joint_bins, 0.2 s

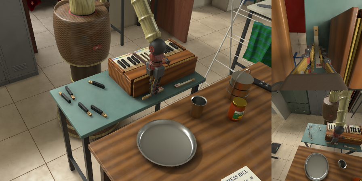R joints -4 48 28 63 0 41 92, 735 46 47, 0 0 -100, -100 -4 0, 12. Torso joints 255. Base. Camera 1565 -721 975, -61 47 -64, 59 81 4

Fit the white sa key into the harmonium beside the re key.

128 114 126 135 128 137 128 1 128 128 128 128
